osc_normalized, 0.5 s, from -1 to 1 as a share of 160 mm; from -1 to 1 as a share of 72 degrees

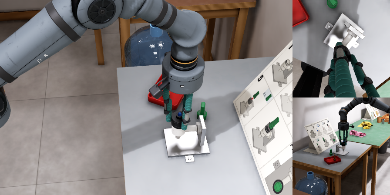R 646 110 109, 0 0 -100, 98 -21 0, 41. Camera 485 -597 936, 7 69 -72, 99 -11 -1

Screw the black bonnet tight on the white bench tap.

[0.001, 0.000, -0.002, 0.004, 0.005, -0.758, 0.50]
